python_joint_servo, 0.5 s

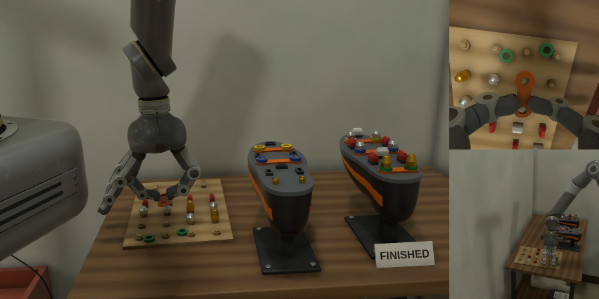R joints 13 49 29 111 -55 38 -85, 544 90 68, -1 -2 -100, -55 84 -1, 11, tips 0 -19 158, 30 113 166, 0 15 160, -30 110 167. Torso joints 791. Base. Camera -159 -379 427, 86 40 -30, 41 -91 -3
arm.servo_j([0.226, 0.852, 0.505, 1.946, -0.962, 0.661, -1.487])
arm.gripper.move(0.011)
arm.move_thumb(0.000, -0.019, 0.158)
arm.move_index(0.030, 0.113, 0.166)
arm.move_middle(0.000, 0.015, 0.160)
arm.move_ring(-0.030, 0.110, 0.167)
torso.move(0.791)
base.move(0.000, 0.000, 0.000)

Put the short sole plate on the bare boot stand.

arm.servo_j([0.562, 0.610, 0.559, 2.051, -0.621, 0.703, -1.286])
arm.gripper.move(0.000)
arm.move_thumb(0.000, -0.017, 0.157)
arm.move_index(0.030, 0.114, 0.166)
arm.move_middle(0.000, 0.011, 0.158)
arm.move_ring(-0.030, 0.111, 0.167)
